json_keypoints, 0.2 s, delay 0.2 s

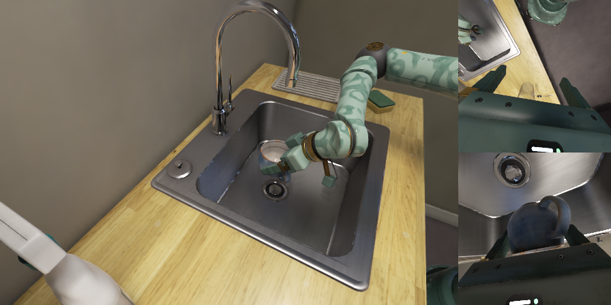R 437 -495 162, 32 -59 -74, 89 46 1, 94. L 406 -69 539, 0 0 -100, 0 100 0, 110. Camera 735 -107 649, -27 -66 -70, -93 38 0
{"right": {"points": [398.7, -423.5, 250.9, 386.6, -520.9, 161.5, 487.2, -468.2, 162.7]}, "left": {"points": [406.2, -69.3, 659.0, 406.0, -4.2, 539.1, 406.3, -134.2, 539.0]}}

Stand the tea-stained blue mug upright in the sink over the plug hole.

{"right": {"points": [377.6, -434.3, 176.1, 370.0, -528.7, 86.1, 461.5, -480.7, 87.3]}, "left": {"points": [406.0, -69.1, 659.1, 406.0, -4.0, 539.1, 406.2, -134.0, 539.0]}}
